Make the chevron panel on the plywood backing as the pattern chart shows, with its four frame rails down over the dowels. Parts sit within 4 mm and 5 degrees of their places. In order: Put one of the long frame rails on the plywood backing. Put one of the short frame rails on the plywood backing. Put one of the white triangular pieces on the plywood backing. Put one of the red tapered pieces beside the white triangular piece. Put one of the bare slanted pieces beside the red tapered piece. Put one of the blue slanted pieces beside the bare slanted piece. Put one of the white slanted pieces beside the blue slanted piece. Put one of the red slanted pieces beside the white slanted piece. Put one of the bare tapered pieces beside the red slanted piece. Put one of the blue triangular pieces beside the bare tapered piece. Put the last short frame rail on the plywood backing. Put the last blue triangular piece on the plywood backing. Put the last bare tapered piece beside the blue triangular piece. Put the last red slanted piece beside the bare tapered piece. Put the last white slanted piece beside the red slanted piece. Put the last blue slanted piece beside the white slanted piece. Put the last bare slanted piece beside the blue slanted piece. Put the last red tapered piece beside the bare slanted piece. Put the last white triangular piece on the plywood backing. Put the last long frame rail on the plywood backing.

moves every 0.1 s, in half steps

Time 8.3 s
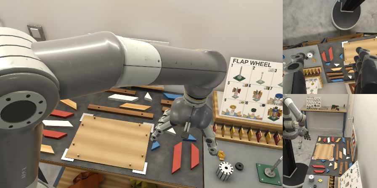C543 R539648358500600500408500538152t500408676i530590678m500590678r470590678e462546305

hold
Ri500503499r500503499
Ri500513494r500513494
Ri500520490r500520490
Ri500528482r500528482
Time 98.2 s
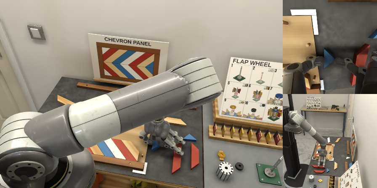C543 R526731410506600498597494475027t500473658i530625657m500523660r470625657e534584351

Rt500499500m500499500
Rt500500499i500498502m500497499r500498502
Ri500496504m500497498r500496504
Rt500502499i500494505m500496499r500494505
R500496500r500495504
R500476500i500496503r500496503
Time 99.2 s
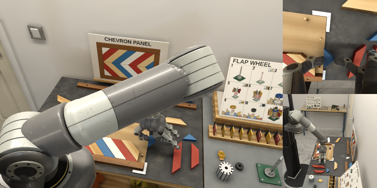C543 R518720409506600500600494493026t500473658i530614666m500522660r470614666e531574349

R415498494499426504500
R442512496498432502500
R473516498498442502500e497508515
R491512498498456502500
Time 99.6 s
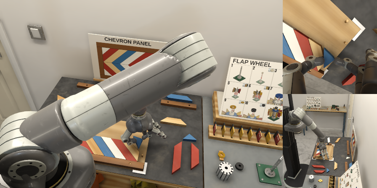C543 R505721408504600502590496544027t500473658i530613666m500522660r470613666e528572354

R498508498498472502500
R500502502498486502500
R500500502500494502500
R500500500
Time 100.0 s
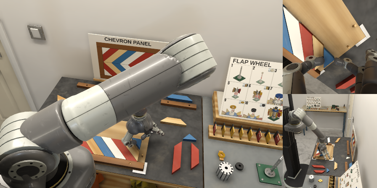C543 R505722408502600501582498557027t500473658i530613666m500522660r470613666e528573355

R500500498500500500500
hold
hold
R500510500500498500500
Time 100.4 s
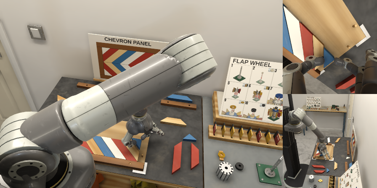C543 R504722408502600502582498557027t500473658i530613666m500522660r470613666e528573355

R500520498
R500522500
R500516500
R498512498
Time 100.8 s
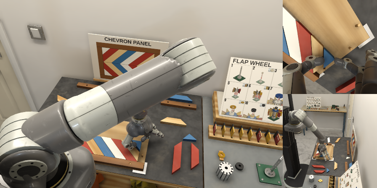C543 R505726408502600501582498558027t500473658i530613666m500522660r470613666e529576357

R498508498
R498506498
hold
hold
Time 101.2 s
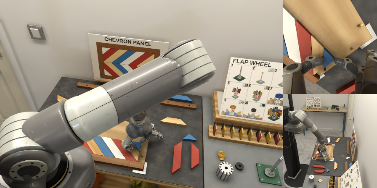C543 R504728408502600501582498558027t500473658i530613666m500522660r470613666e529577357

hold
Rt500501499m500498499
Rt500501500m500499500
Rt500498500m500502500
R500498498t500497500m500503500
Rt500496500m500504500
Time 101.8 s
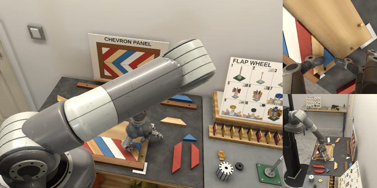C543 R504727407502600502582498558029t500472658i530613666m500524660r470613666e529577357

R500500500t500498500i500505496m500504500r500505496
Ri500508493r500508493
Ri500509492r500509492
R503488503t500501500i500507494r500507494
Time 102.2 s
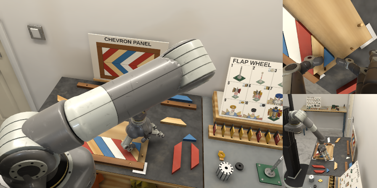C543 R504727408502600501582498558035t500470658i530621660m500527660r470621660e529577357

R508466507500498500500i500505496r500505496
R525458521498490500500e495476487
R550468544497480503500e502498491
R568478561495474505500e508516498
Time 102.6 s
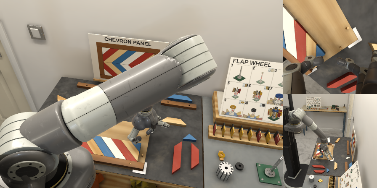C543 R512719415501600500575499566034t500470658i530625657m500527660r470624657e529573355

R575490566495470507500
R574498566495466505500
R575500566493462504500
R578500569493460504500e500556539
